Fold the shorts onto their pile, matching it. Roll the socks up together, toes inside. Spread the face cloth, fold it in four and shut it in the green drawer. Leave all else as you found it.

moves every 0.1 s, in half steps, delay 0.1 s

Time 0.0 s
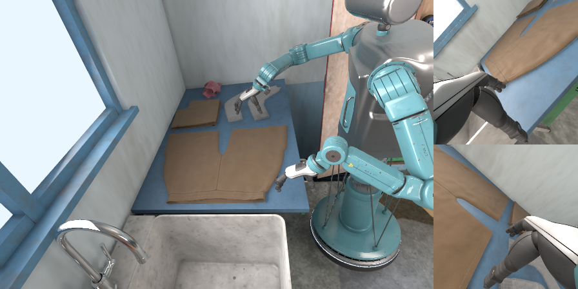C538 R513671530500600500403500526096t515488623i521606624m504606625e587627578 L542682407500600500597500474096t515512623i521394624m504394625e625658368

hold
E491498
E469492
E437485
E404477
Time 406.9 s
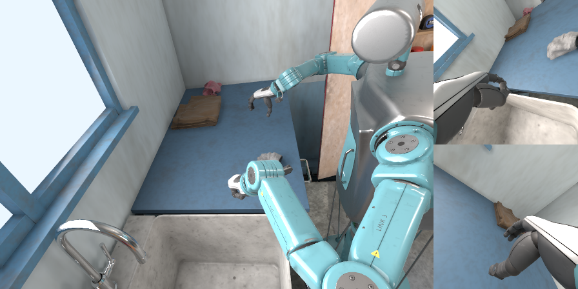C538 R525657505486598513424481561070t515505624i521589625m504589625e604625533 L496656378500600500569501427000t533422595i529390621m505460564e534613290

R500498520501522502500 L494498495499496498500
R500498517500520503500 L495500496500496500500
R501498512 L496500498
R501500504500504500500
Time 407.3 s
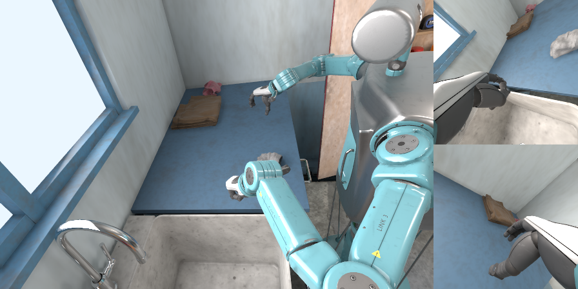C538 R525656510486598515436479574070t515505624i521589625m504589625e602626532 L494656376500600500571500429000t533422595i529390621m505460564e534613290

hold
hold
hold
Lt500506508i499500501m500501504
Lt497528524i496502502m500500524
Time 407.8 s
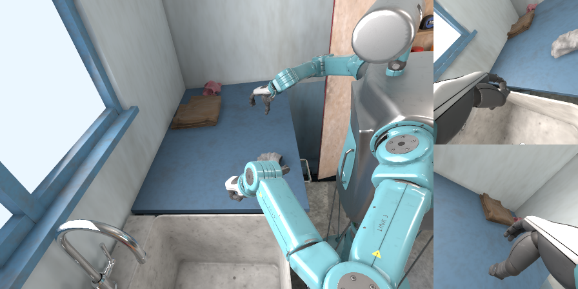C538 R525656510487598516437479575070t515505624i521589625m504589625e602627532 L494656376500600500571500429000t533422595i529390621m505460564e534613290

Lt491557532i494503503m499474553
Lt484579522i494504503m499441556
Lt486561509
Lt489542497i498502501m500460511
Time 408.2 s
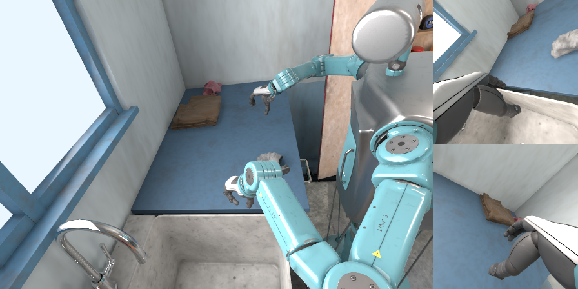C538 R525656510487598516437479575070t515505624i521589625m504589625e602627532 L494656376500600500571500429059t523484628i523393624m504427622e534613290

Lm500479500
Lm500488499
hold
hold
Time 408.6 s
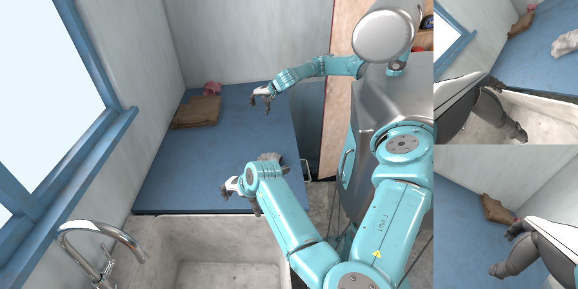C538 R525656510487598516437479575070t515505624i521589625m504589625e602627532 L494656376500600500571500429096t515511623i522394624m504395625e534613290

hold
B502495501
B505486502
B508475503
B511466504
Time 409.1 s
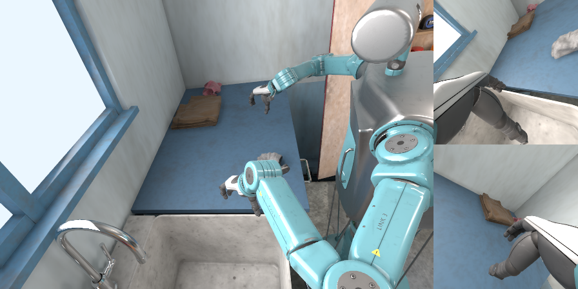C538 R524656512487598516437479575070t515505624i521589625m504589625e601627534 L494656378500600500571500430096t515512623i522394624m504394625e535613293

B514458505
B517451505
B519445506
B520442507
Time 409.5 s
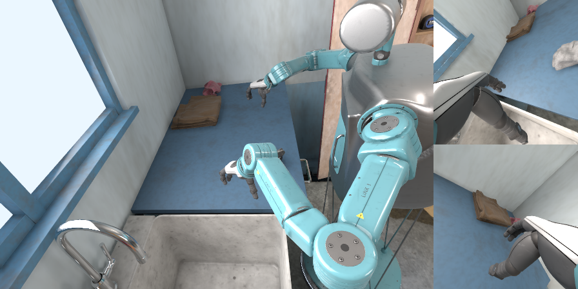C538 R523656530486598516436479574070t515505624i521589625m504589625e599627553 L494656396500600500572500431096t515512623i522394624m504394625e536613310

B521439507
B521438507
L500500500 B521440507
B520442507
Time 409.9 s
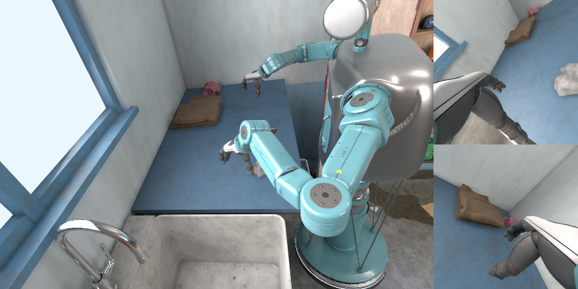C538 R519656557486598515434479573070t515505624i521589625m504589625e595627581 L494656422500600500574500432096t515512623i522394624m504394625e537613337

B518446507
B516452506
B514459505
B512467504
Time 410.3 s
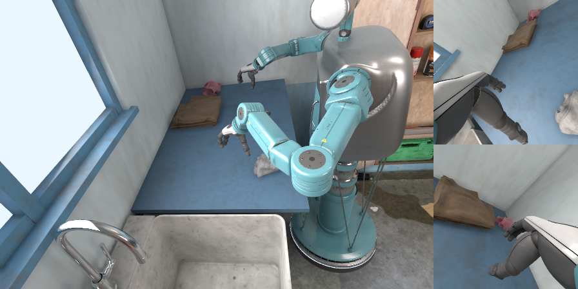C538 R516656581486598515433480571070t515505624i521589625m504589625e591627607 L493656445500600500575500434096t515512623i522394624m504394625e538613361

B509476503
B505485501
L501500497500500500500 B503493501
B508492504
